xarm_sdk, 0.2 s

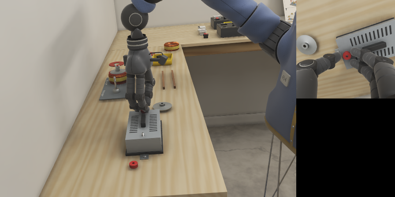R 656 5 81, -1 0 -100, 52 85 0, 21, tips 0 -22 176, 15 21 178, -15 21 178. Camera 746 914 494, -10 -91 -40, -98 15 -9
arm.set_servo_cartesian([655.7, 5.2, 81.0, -179.9, -0.4, 148.5])
arm.set_gripper_position(115)
arm.move_thumb(0.0, -22.1, 176.0)
arm.move_index(15.2, 20.8, 177.9)
arm.move_middle(-15.2, 21.5, 178.0)

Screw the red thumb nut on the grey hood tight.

arm.set_servo_cartesian([657.5, 5.3, 80.9, -180.0, -0.4, 174.0])
arm.set_gripper_position(132)
arm.move_thumb(0.0, -22.8, 175.9)
arm.move_index(15.2, 21.7, 177.9)
arm.move_middle(-15.2, 22.9, 178.0)
